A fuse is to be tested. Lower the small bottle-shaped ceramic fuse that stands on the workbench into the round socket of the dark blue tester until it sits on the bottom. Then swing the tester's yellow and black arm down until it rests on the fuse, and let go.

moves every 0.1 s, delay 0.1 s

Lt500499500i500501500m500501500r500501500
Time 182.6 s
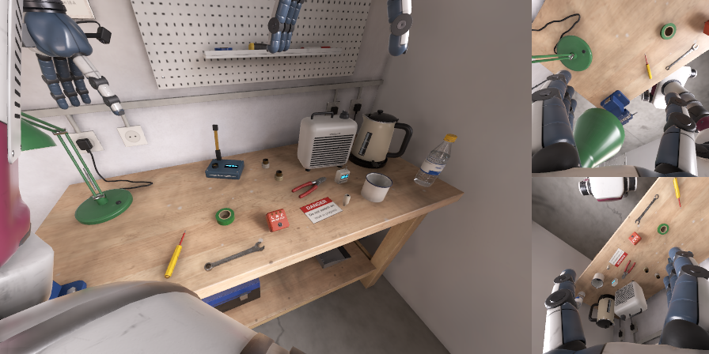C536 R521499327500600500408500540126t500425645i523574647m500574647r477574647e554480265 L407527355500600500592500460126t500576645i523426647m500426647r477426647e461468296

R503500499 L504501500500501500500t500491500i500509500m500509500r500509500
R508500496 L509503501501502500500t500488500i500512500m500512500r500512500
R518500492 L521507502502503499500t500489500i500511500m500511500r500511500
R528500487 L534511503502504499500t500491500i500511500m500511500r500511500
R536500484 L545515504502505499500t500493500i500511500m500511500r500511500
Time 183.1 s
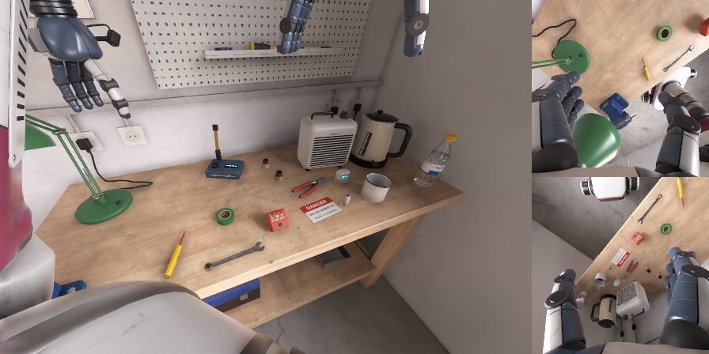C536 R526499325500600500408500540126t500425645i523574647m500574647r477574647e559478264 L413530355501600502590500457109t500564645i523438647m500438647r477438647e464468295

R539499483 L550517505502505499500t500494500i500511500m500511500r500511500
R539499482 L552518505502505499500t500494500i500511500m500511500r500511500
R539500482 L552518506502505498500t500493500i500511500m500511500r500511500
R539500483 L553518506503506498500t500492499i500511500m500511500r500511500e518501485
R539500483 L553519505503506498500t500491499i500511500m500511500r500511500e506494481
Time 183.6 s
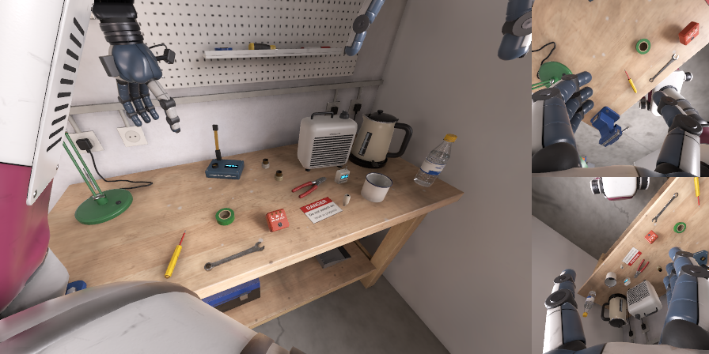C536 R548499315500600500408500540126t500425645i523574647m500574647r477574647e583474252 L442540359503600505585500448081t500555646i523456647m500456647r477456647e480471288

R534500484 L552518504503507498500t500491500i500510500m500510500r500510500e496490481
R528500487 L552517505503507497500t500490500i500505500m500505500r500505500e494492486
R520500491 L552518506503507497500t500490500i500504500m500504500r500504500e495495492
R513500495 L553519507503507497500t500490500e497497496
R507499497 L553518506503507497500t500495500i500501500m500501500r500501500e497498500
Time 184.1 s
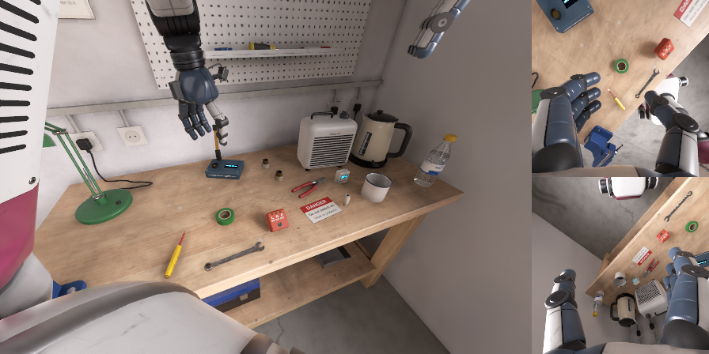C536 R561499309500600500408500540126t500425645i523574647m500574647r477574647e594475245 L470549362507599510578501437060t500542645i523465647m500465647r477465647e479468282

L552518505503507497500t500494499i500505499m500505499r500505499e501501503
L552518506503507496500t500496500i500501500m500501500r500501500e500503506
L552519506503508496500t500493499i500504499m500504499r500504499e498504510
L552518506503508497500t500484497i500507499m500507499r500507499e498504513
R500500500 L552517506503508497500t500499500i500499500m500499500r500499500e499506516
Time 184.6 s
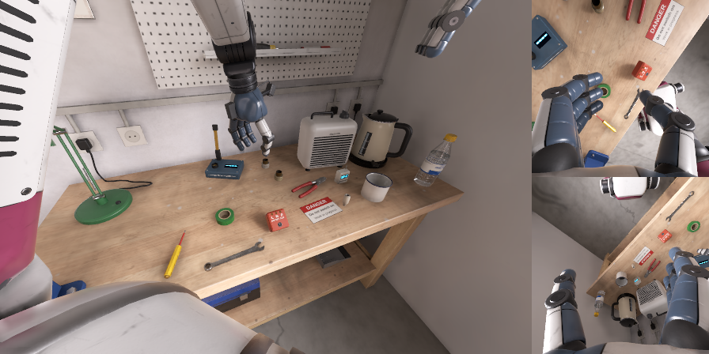C537 R562499309500600500408500540126t500425645i523574647m500574647r477574647e594475244 L497559365513598513569500428047t500534644i523469646m500469646r477469646e480469285

L553518506502507496500e504510518
L553519506502507496500e505512519
L552519507503507496500e508514519
L552519506503507496500e508517521
L552519506502507497500e513521520
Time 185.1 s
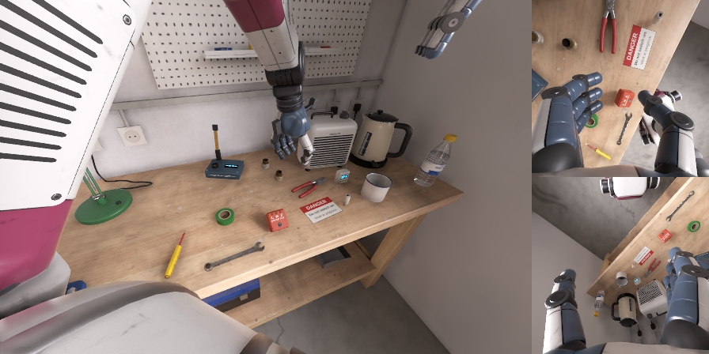C536 R562499309500600500408500540126t500425645i523574647m500574647r477574647e594475245 L525568368520597515559500419051t500535645i523467646m500467646r477467646e484476295

L552519507502507497500e514523521
L552520507502507496500e516526521
L551520506502507496500e514528521
L550523506502507497500e517533520
R500500500 L549526506502506497500e517537521
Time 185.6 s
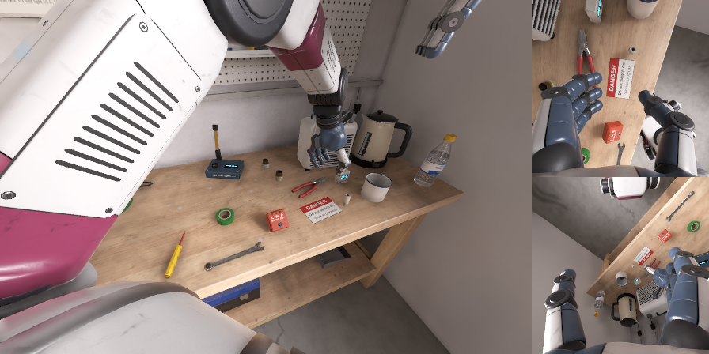C536 R562499309500600500408500540126t500425645i523574647m500574647r477574647e594475245 L552579372527595515548500412051t500535645i523466646m500466646r477466646e492491306

L545530506502505497500e515539519
L539532506502505497500e513541519
L528533505502505497500e509536516
L516532503501505497500
L506525502501504498500
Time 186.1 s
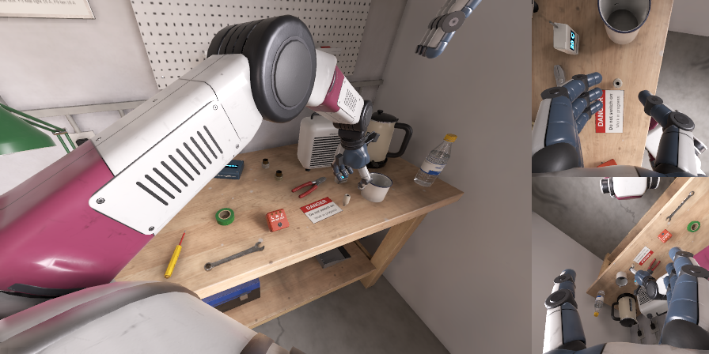C536 R562499309500600500408500540126t500425645i523574647m500574647r477574647e594475244 L570595374532594514540500408051t500535645i523466646m500466646r477466646e498510314

L501517501501504498500
L499510500
L499504500501501499500
hold
hold
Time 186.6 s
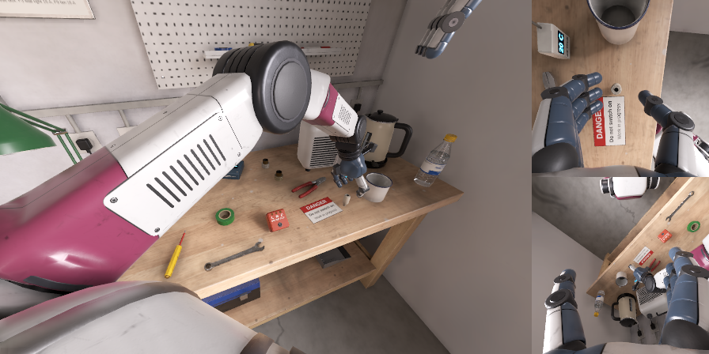C536 R562499309500600500408500540126t500425645i523574647m500574647r477574647e594475244 L571600374535593514537500407051t500535645i523466646m500466646r477466646e498512316

hold
L500505501t500495500i500505500m500505500r500505500
L500511502
L499519502t500495500
L499523502t500499500i500501500m500501500r500501500
L499522502t500492498i500504499m500504499r500504499
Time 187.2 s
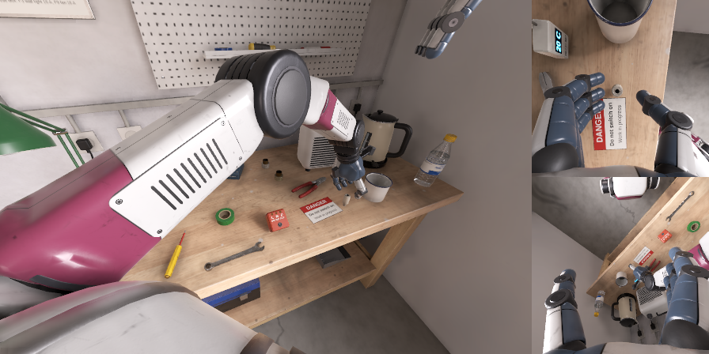C536 R562499309500600500408500540126t500425645i523574647m500574647r477574647e594475245 L570604375535593514537500407044t500532645i523470647m500470647r477470647e498515317

L500518501t500497500i500502500m500502500r500502500
L500512500t500492498i500504499m500504499r500504499
L500507500t500501500i500499500m500499500r500499500
L500504500t500501501i500500501m500500501r500500501
hold
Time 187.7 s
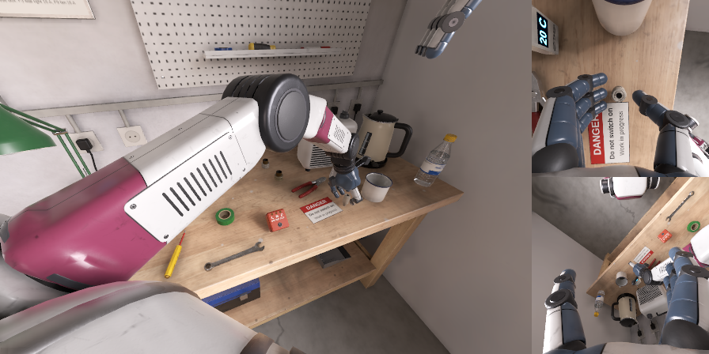C536 R562499309500600500408500540126t500425645i523574647m500574647r477574647e594475244 L570612375535593514537500407035t500526644i523474646m500474646r477474646e499521318

hold
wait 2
Lt500491500i500509500m500509500r500509500
L500501500t500487500i500513500m500513500r500513500
Lt500487500i500513500m500513500r500513500
Lt500496499i500503499m500503499r500503499
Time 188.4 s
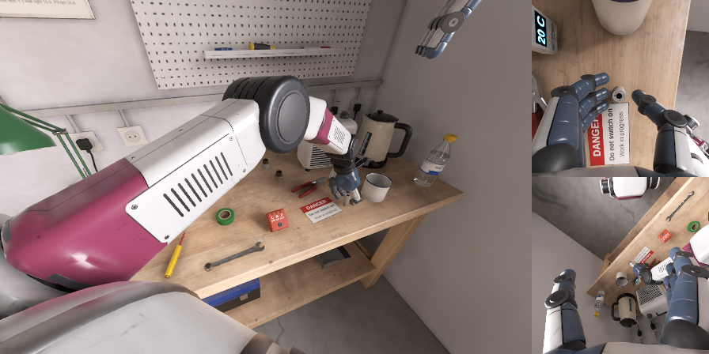C536 R562499309500600500408500540126t500425645i523574647m500574647r477574647e594475245 L570613375535593514537500407023t500521645i523481647m500481647r477481647e499521318

Lt500494497i500503498m500504498r500503498
Lt500492496i500503498m500506497r500503498
Lt500492497
L500499501t500494498
L500493500500498500500m500507498
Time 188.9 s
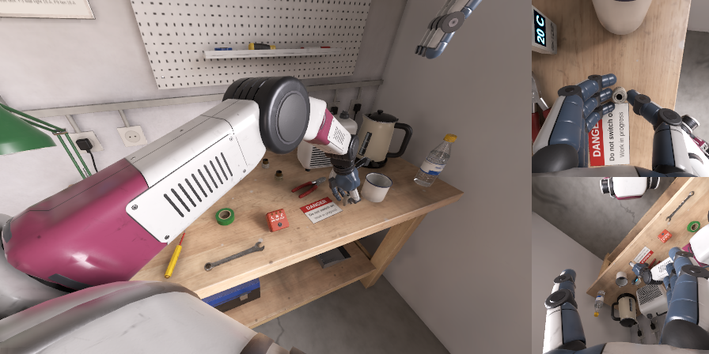C536 R562499309500600500408500540126t500425645i523574647m500574647r477574647e594475244 L570613375535593514537500407017t500516644i523487645m500482647r477487645e499521318

L499486500500496500500m500508498
L499472500500494500500i500501500r500501500
L496460501500493500500e495472493
L488452505500492501500e488466493
L478453509500492501500e483465495
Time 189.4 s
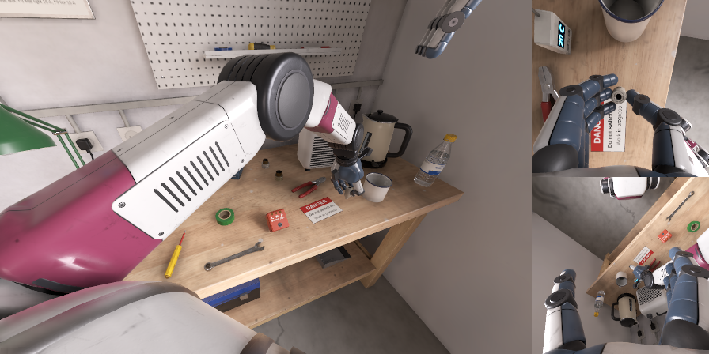C536 R562499309500600500408500540126t500425645i523574647m500574647r477574647e594475245 L569600375534593517545500411017t500516644i523488645m500481647r477488645e497509315

L466463514500491500500
L456475518500491500500
L450488520500491501500
L448496520500490501500t500495499m500509497
L448500521500489501500
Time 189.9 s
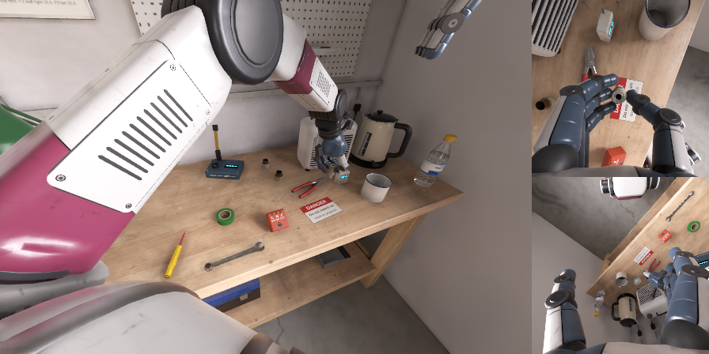C536 R562499309500600500408500540126t500425645i523574647m500574647r477574647e595475245 L548585384530593523559501419017t500516644i523488645m500481647r477488645e485495315

L448499521500489501500
L447499521501489501500
L447500521501489501500
L448500521500488501500
L448500521500488501500
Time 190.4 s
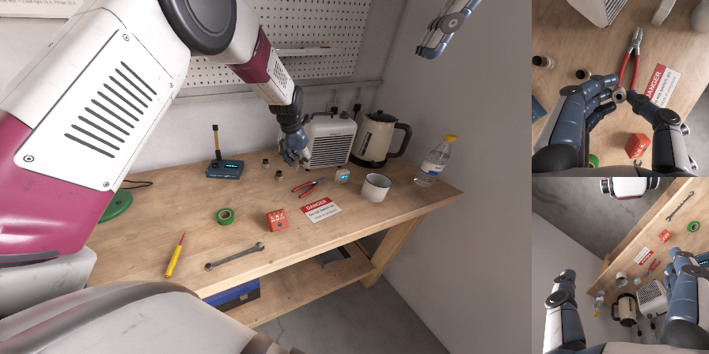C536 R562499309500600500408500540126t500425645i523574647m500574647r477574647e595475245 L523585393525593529572502431017t500516644i523488645m500481647r477488645e475491317

L448501521500488501500
L448500521501488500500
L448500521501489500500
L448500521500489501500
L448500521500489501500e479504508
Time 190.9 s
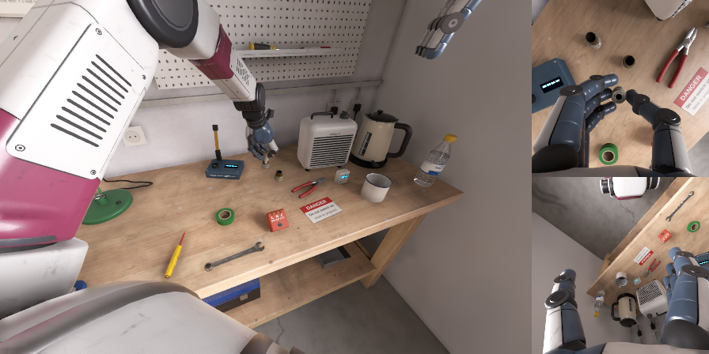C536 R562499309500600500408500540126t500425645i523574647m500574647r477574647e595475245 L493585405517593534586502450017t500516644i523488645m500481647r477488645e462490321

L448500521500489501500e478505508
L447500522501489501500e479507509
L448500522501489501500i500501500m500510497r500501500e481509509
L448501521500490501500
L449503521500490501500
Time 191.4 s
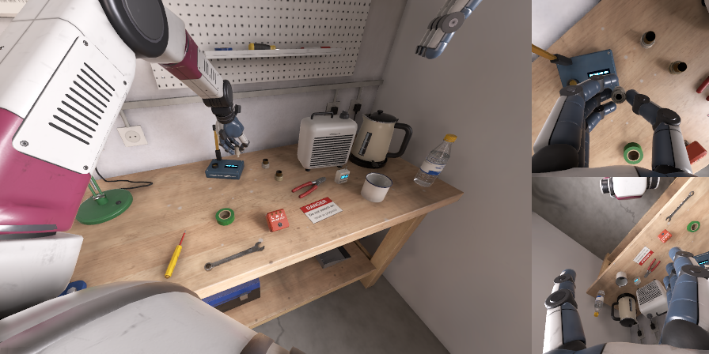C536 R562499309500600500408500540126t500425645i523574647m500574647r477574647e594475245 L465585416509593536595503468017t500516644i523488645m500482647r477488645e450494326

L452508520500491501500
L457514517501491501500
L470520512501492501500
L483523507501493501500
L494520503500494501500
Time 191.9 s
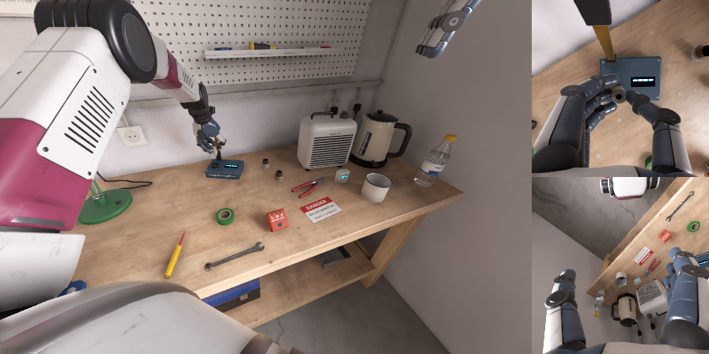C536 R562499309500600500408500540126t500425645i523574647m500574647r477574647e595475244 L444592424502593537598504483017t500516644i523489645m500482647r477489645e444504331

L498513501500494500500
L500506500
hold
hold
hold
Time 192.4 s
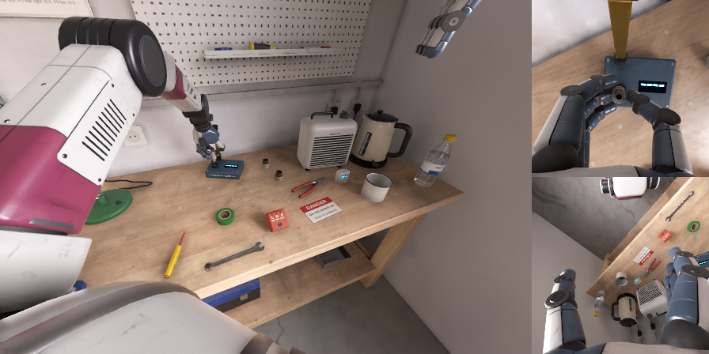C536 R562499309500600500408500540126t500425645i523574647m500574647r477574647e594475244 L443597425500593538599505489017t500516644i523489645m500482647r477489645e446506333

L500503499
L500507499
L500510499499500499500
L500510499
L500509500
L500508500
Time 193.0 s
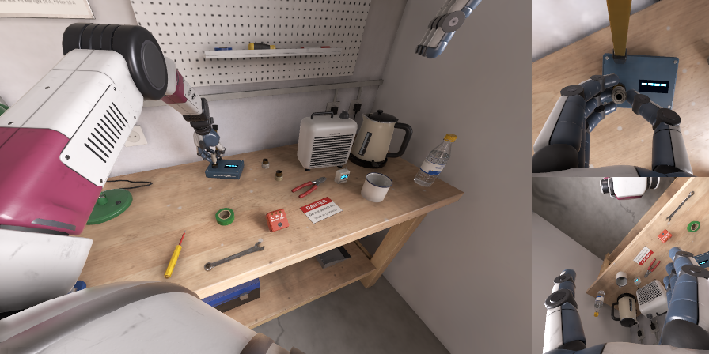C536 R562499309500600500408500540126t500425645i523574647m500574647r477574647e594475244 L443600424501593537599504489017t500516644i523489645m500482647r477489645e445508333

L500506500
L500505500
hold
Lm500511497
hold
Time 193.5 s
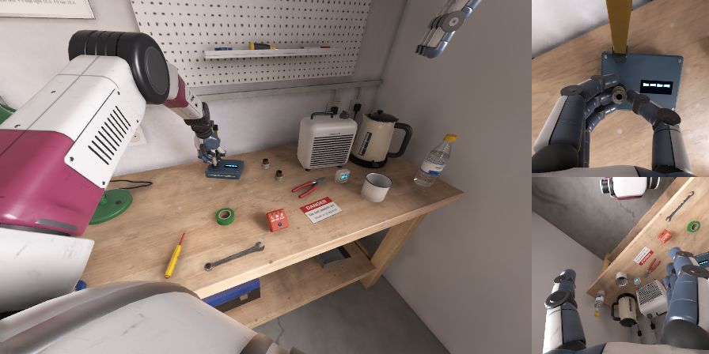C536 R562499309500600500408500540126t500425645i523574647m500574647r477574647e594475245 L443603424501593537599504489017t500516644i523489645m500482647r477489645e445509334

hold
L500502500
L500503500
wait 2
Lt500497499m500506498
L500502500t500501500m500501500
L500501500t500502500i500498500m500499500r500498500
L500500500t500503500i500497500m500497500r500497500
L500496500501500500500t500504500i500495500m500496500r500495500
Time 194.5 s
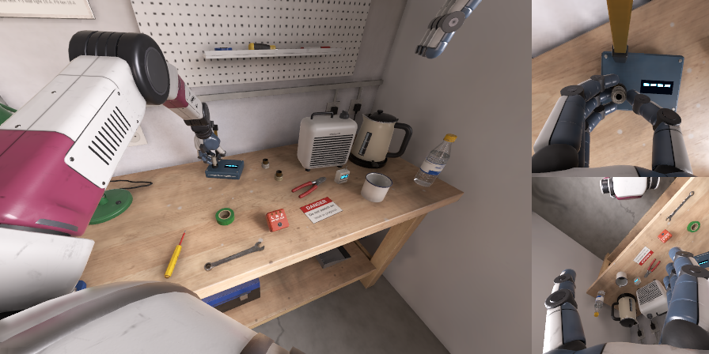C536 R562499309500600500408500540126t500425645i523574647m500574647r477574647e594475245 L443603424501593537599504489019t500517644i523488645m500480648r477488645e445509334

L500489500t500508500i500490500m500493499r500490500
L500478502502499499500t500509500i500488501m500493499r500488501
L501469505502499498500m500496499
L501462511502500498500t500505500i500494501r500494501
L502459518502500499500i500497501r500497501
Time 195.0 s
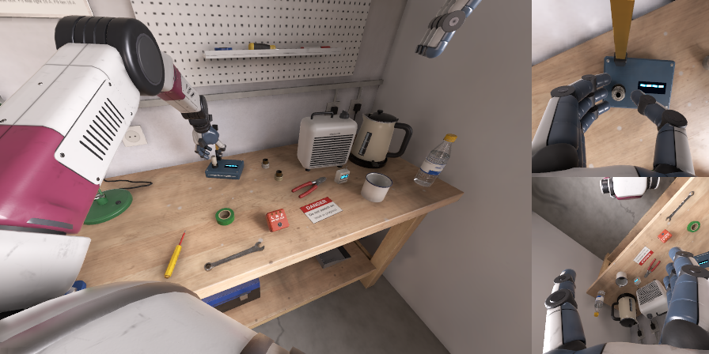C536 R562499309500600500408500540126t500425645i523574647m500574647r477574647e594475245 L443593426502592539599502490035t500526644i523476646m500473647r477476646e445504332

L502463524503500499500
L502471526503500499500
L501478523502499499500i500499500r500499500
L501483519502499499500
L501489513502500499500
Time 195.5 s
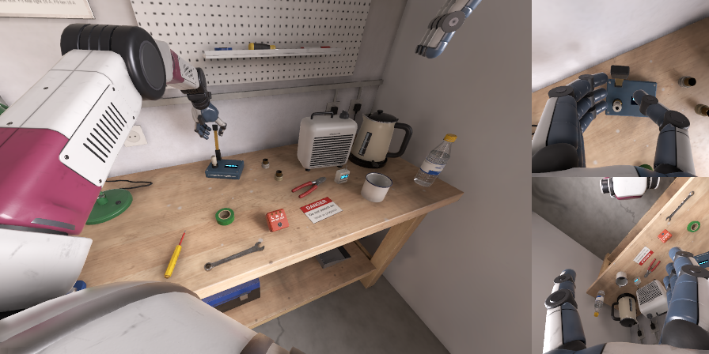C536 R562499309500600500408500540126t500425645i523574647m500574647r477574647e594475244 L444578436503590543600501490037t500528645i523474647m500473646r477474647e445509334

L501494508502500499500
L501497504
hold
hold
L500500500
hold
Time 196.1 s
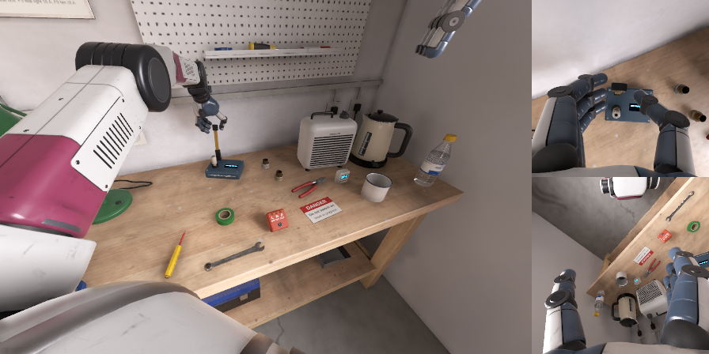C536 R562499309500600500408500540126t500425645i523574647m500574647r477574647e594475244 L444575440504589545600500491037t500528645i523473647m500473646r477473647e444513335

L500501503t500492500i500509500m500508500r500509500
L501503508t500489500i500512500m500512500r500512500
L501504508t500489500i500512500m500512500r500512500
L500502505t500499500i500501500m500501500r500501500
Lt500499499i500499499m500499499r500499499
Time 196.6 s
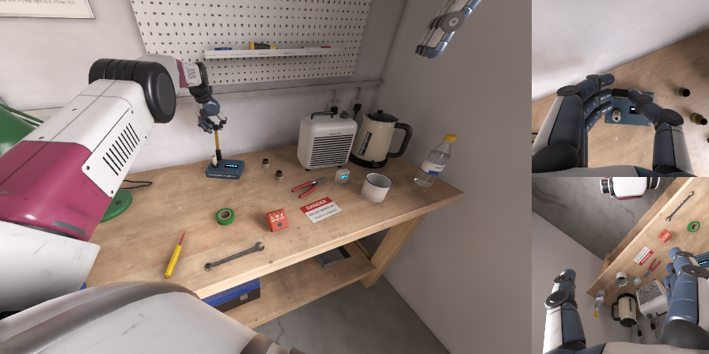C536 R562499309500600500408500540126t500425645i523574647m500574647r477574647e594475244 L444576443504589545600500491019t500519645i523484647m500482647r477484647e445518337

Lt500497498i500499499m500500499r500499499
Lt500491497i500505498m500506498r500505498
Lm500506499
L500500498
L499500495i500502500r500502500
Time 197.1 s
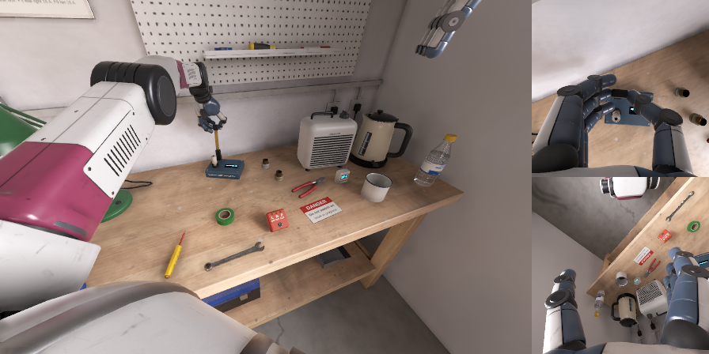C536 R562499309500600500408500540126t500425645i523574647m500574647r477574647e594475244 L444575443504589545600500491018t500517643i523487645m500481646r477487645e444518337

L498499490501500500500m500506498
L498500484
L498501477501500500500m500507498
L497504470501500500500t500495499
L496509467501500500500
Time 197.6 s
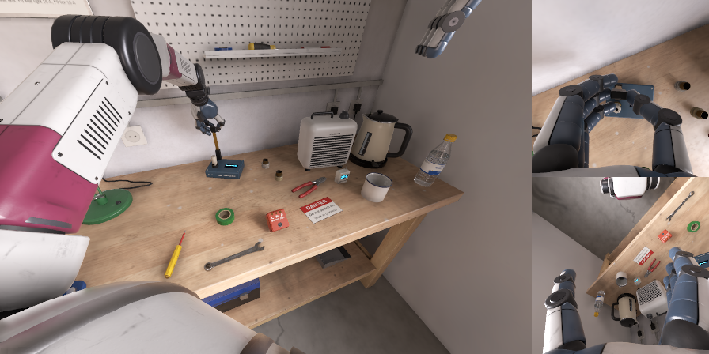C536 R562499309500600500408500540126t500425645i523574647m500574647r477574647e594475245 L443576433504588547600500491018t500516643i523487645m500481647r477487645e444501330

L497515467501500500500
L497520470501500500500i500501500r500501500
L497523473501500499500
L498526478501500499500
L498527483501500500500
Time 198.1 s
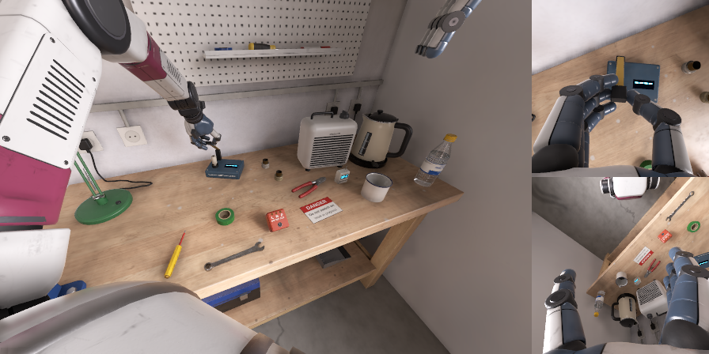C536 R562499309500600500408500540126t500425645i523574647m500574647r477574647e594475245 L442586419505587550600500491018t500516644i523488645m500480647r477488645e440491324

L499526488
L499524492501500500500t500495498i500501500m500509498r500501500
L499520496
L500516498
L500512499t500494498
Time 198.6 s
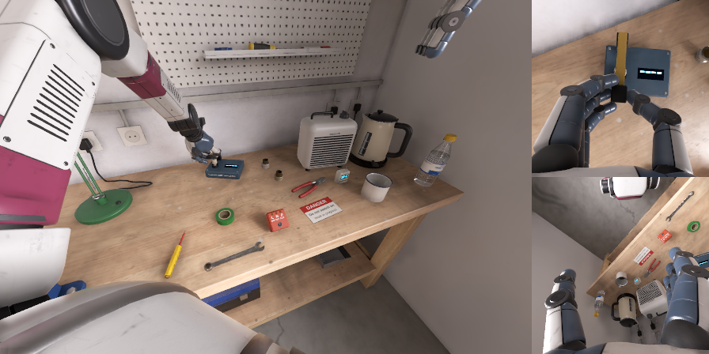C536 R562499309500600500408500540126t500425645i523574647m500574647r477574647e594475244 L441597415505586551600500491018t500516644i523489645m500481647r477489645e439494325

L500508500
L500505500
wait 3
Lt500497499m500505499
L500500500t500501500m500501500
Lt500502500i500498500m500498500r500498500
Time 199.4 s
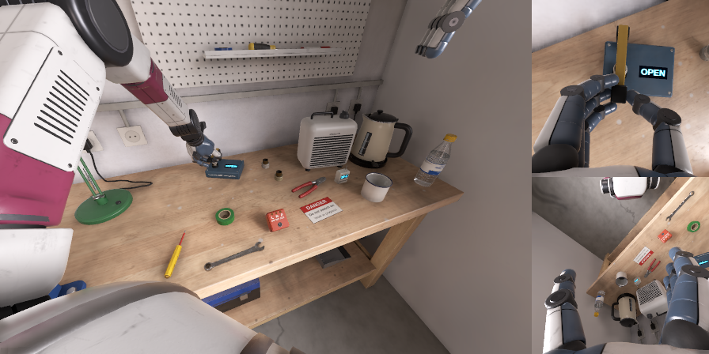C536 R562499309500600500408500540126t500425645i523574647m500574647r477574647e594475245 L442600415505586551600500491018t500516644i523489645m500480647r477489645e439496327

L500499500t500503500i500497500m500497500r500497500
L500494500t500504500i500495500m500496500r500495500
L500487500t500508501i500488501m500493500r500489501
L501475500t500516500i500481501m500486499r500481501
L503465500t500520500i500478501m500483499r500478501
L506459499m500488499r500482500e503479484
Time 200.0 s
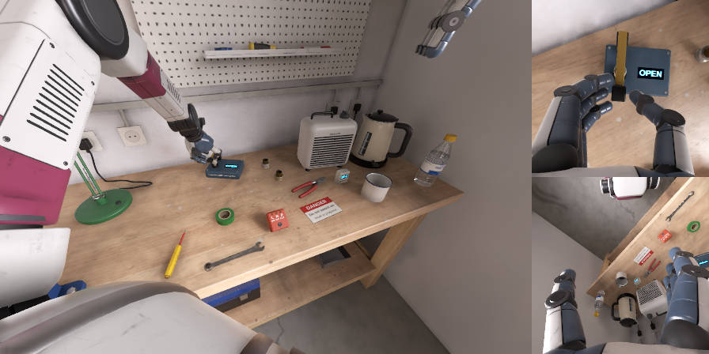C536 R562499309500600500408500540126t500425645i523574647m500574647r477574647e594475244 L442594415505586551600500491033t500524645i523478646m500473647r477479646e439492324

L508459499t500511500i500490500r500489500e504480484
L509465499e507483486
L508472500
L506482500
L504489500i500499500
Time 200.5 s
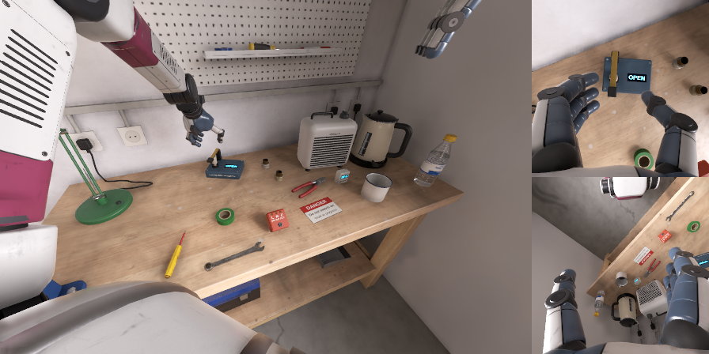C536 R562499309500600500408500540126t500425645i523574647m500574647r477574647e594475245 L446574415505586551600500491062t500540645i523462646m500461646r477461646e443483317

L502495500
hold
hold
hold
hold
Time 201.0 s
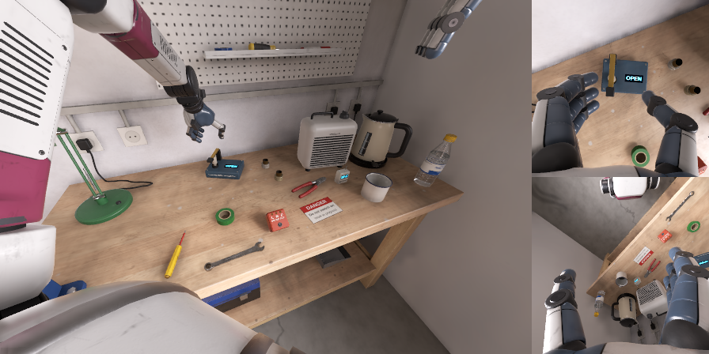C536 R562499309500600500408500540126t500425645i523574647m500574647r477574647e594475244 L446572414505586551600500491062t500541645i523461646m500461646r477461646e443482316

hold
hold
hold
hold
hold
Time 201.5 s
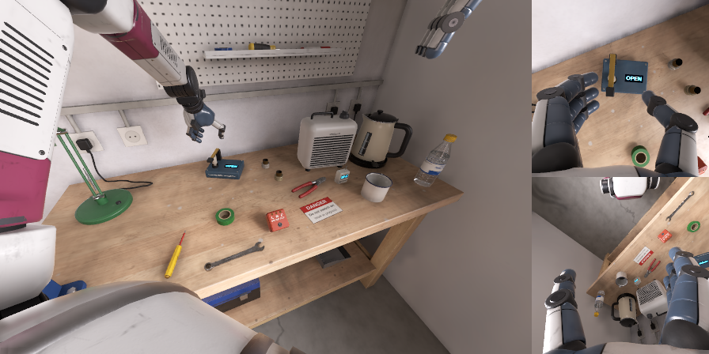C536 R562499309500600500408500540126t500425645i523574647m500574647r477574647e594475244 L446572414505586551600500491062t500541645i523461646m500461646r477461646e443482316

done
